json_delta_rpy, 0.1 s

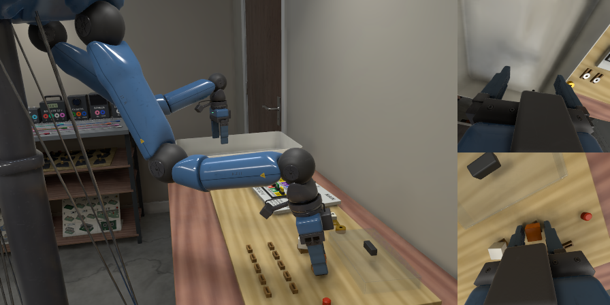R 298 -701 38, 15 -18 -97, -78 -63 0, 42. L 616 20 134, 0 0 -100, -34 -94 0, 94. Base. Camera -293 -1116 497, 62 74 -28, 76 -65 -4

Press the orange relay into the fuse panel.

{"right": {"grip": 0.02}}
